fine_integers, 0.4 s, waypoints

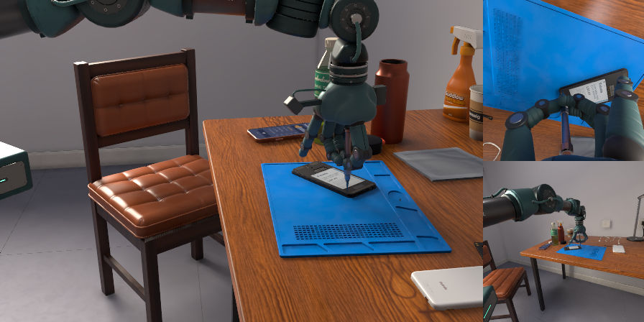R 671 473 62, 2 2 -100, -85 53 0, 0, tips 0 -11 130, 35 89 140, 12 0 127, -12 11 132, -35 78 145. Camera 1051 -299 404, -57 73 -37, 79 61 -1
67110,47267,6151,-15081,27298,142,0,0,-1141,12986,3455,8867,14028,1152,-25,12678,-1152,1121,13184,-3454,7773,14496

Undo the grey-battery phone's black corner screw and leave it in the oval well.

67509,47177,6146,-23998,19848,-247,0,0,11,12274,3454,8824,14020,1151,-294,12478,-1151,-684,11986,-3455,7713,14556
